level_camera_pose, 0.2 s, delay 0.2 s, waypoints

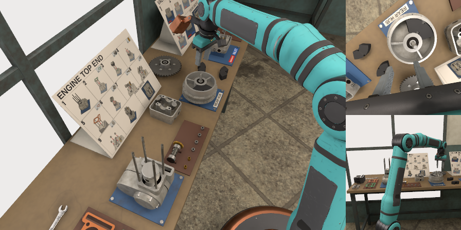R 128 594 799, -5 100 3, -70 -1 -72, 45. Base. Camera 754, 1 77 64, 100 -1 0
R532648450495600503430499428045 B500500500

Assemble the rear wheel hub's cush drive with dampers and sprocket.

R536651470496599515403499475050 B500501500
